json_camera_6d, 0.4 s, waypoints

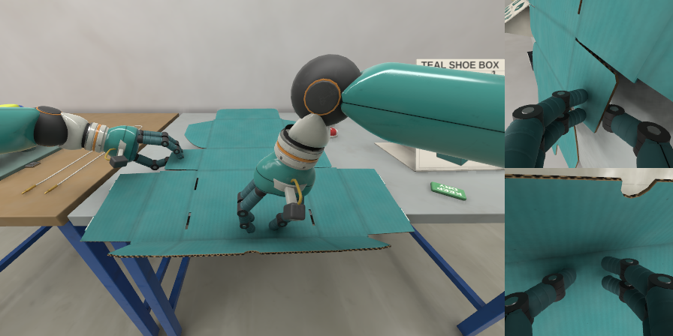R 19 98 341, -25 77 58, -97 -18 -19, 26, tips 0 -22 145, 12 21 147, -12 21 147. L -201 -32 491, 79 20 58, -50 75 44, 4, tips 0 12 146, 12 -9 147, -12 -10 146. Base. Head 0 32. Camera 1060, 0 -85 -52
{"right": {"position": [0.019, 0.098, 0.341], "rotation": [0.042, 0.611, -0.790, -0.966, -0.176, -0.187], "gripper": 0.026, "thumb": [0.000, -0.022, 0.145], "index": [0.012, 0.021, 0.147], "middle": [-0.012, 0.021, 0.147]}, "left": {"position": [-0.201, -0.032, 0.491], "rotation": [0.348, 0.637, -0.688, -0.505, 0.746, 0.435], "gripper": 0.004, "thumb": [0.000, 0.012, 0.146], "index": [0.012, -0.009, 0.147], "middle": [-0.012, -0.010, 0.146]}, "base": [0.000, 0.000, 0.000], "head": [0.000, 0.551]}

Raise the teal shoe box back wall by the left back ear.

{"right": {"position": [0.020, 0.100, 0.344], "rotation": [0.041, 0.611, -0.791, -0.966, -0.177, -0.187], "gripper": 0.032, "thumb": [0.000, -0.028, 0.147], "index": [0.012, 0.022, 0.146], "middle": [-0.012, 0.022, 0.146]}, "left": {"position": [-0.201, -0.032, 0.491], "rotation": [0.347, 0.637, -0.688, -0.506, 0.745, 0.434], "gripper": 0.000, "thumb": [0.000, -0.003, 0.139], "index": [0.012, 0.002, 0.141], "middle": [-0.012, 0.002, 0.141]}, "base": [0.000, 0.000, 0.000], "head": [0.001, 0.551]}
